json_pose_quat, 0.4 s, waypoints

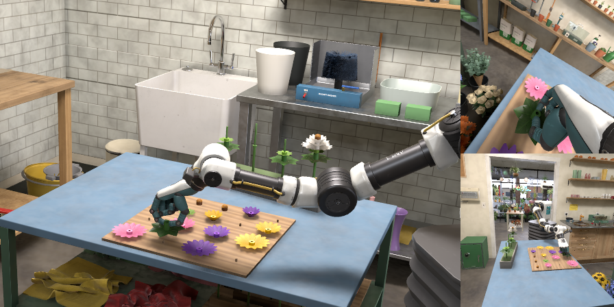R 662 -453 949, 11 13 -99, 79 -61 0, 4, tips 18 33 106, 18 59 108, 7 45 63, -10 42 56, -22 42 51. Base. Camera 906 1155 1702, -23 -92 -32, -97 22 6
{"arm": {"position": [0.662, -0.453, 0.949], "rotation": [0.036, -0.895, -0.438, -0.079], "gripper": 0.004, "thumb": [0.018, 0.033, 0.106], "index": [0.018, 0.059, 0.108], "middle": [0.007, 0.045, 0.063], "ring": [-0.010, 0.042, 0.056], "little": [-0.022, 0.042, 0.051]}, "base": [0.000, 0.000, 0.000]}

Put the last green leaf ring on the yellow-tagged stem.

{"arm": {"position": [0.593, -0.528, 1.004], "rotation": [0.030, -0.944, -0.318, -0.085], "gripper": 0.000, "thumb": [0.018, 0.038, 0.103], "index": [0.019, 0.052, 0.105], "ring": [-0.011, 0.044, 0.055], "little": [-0.021, 0.041, 0.051]}}
